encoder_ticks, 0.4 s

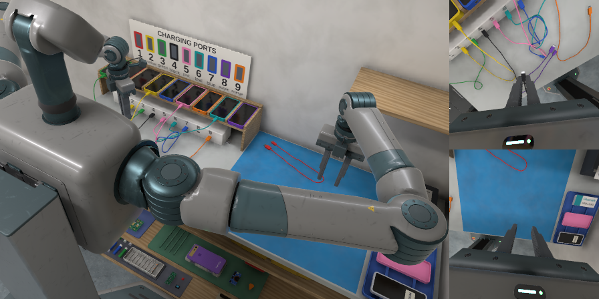R joints 97 77 -92 111 93 -94 34, 499 -489 1098, 0 0 -100, -1 -100 0, 40. L joints 98 54 -105 127 88 -80 47, 480 259 1032, 0 -1 -100, -42 -91 1, 11. Torso joints 806. Base. Camera -280 -501 1839, 66 31 -68, 47 -88 6
3149,2922,1000,3310,3104,983,2440,40,3160,2665,852,3495,3051,1143,2588,11,806,0,0,2048

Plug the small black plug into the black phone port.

3144,2922,996,3309,3100,990,2440,40,3151,2804,856,3386,3054,1125,2564,0,811,0,0,2048
